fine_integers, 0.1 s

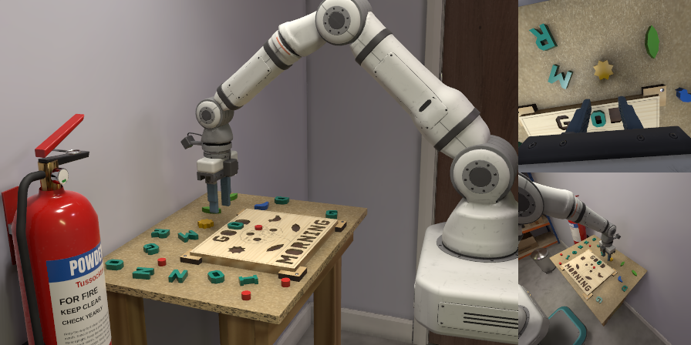R 647 -82 64, 0 0 -100, -18 -98 0, 43. Base. Camera 92 1282 579, 30 -91 -29, -95 -31 -3
64713,-8225,6438,31256,-2887,-68,4302,0,0,0

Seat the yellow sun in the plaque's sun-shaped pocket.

68465,-9135,5705,31217,-3296,64,4302,12,0,1
